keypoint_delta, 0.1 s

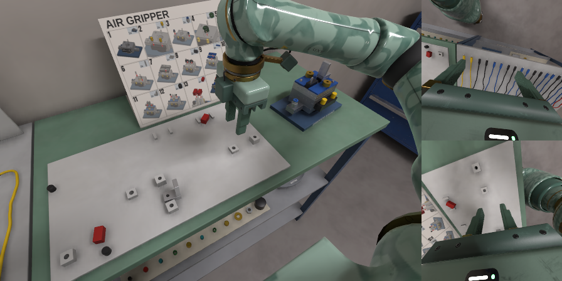R 55 316 332, 0 100 1, 42 0 -91, 36. L -447 195 -116, -1 100 0, -88 -1 -48, 110. Base. Head -29 49. Camera 1318, 0 75 66, 100 0 0

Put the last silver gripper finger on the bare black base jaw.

R459508466500501500497501498 L500500500500500500500500500 B500500500
